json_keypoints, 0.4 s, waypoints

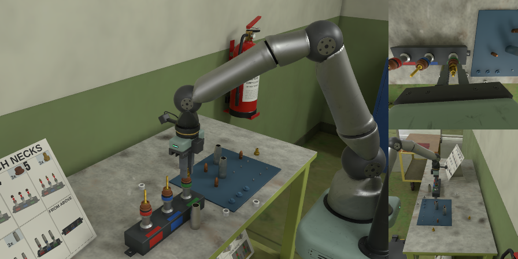R 439 308 961, 0 0 -100, 8 -100 0, 19. Base. Camera -137 1035 1525, 55 -72 -42, -79 -61 2
{"arm": {"points": [438.9, 307.8, 1080.9, 437.5, 327.2, 960.9, 440.7, 288.5, 960.9]}, "base": [0.0, 0.0, 0.000]}

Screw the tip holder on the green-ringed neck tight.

{"arm": {"points": [439.3, 307.7, 1081.1, 446.5, 314.8, 961.1, 432.2, 300.5, 961.1]}, "base": [0.1, 0.0, 0.000]}
